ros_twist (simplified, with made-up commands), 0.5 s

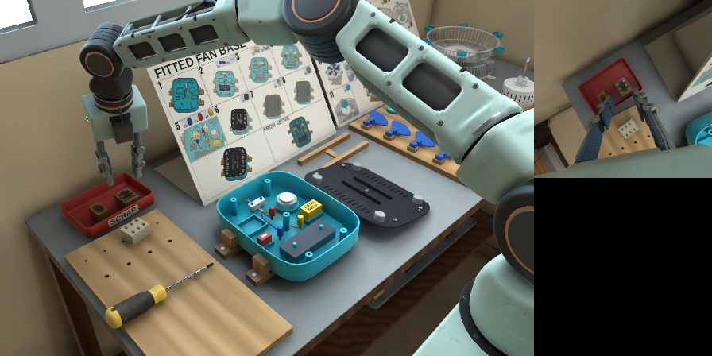R 754 83 889, 26 -6 -96, -29 -96 -2, 42. Base. Camera -25 461 1469, 57 -57 -59, -71 -70 -1

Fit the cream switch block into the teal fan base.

twist: {linear: {x: -0.122, y: 0.056, z: -0.003}, angular: {x: 0.31, y: 0.32, z: -1.78}}
gripper: {position: 0.042}
cmd_vel: {linear: {x: 0.000, y: 0.000}, angular: {z: 0.000}}
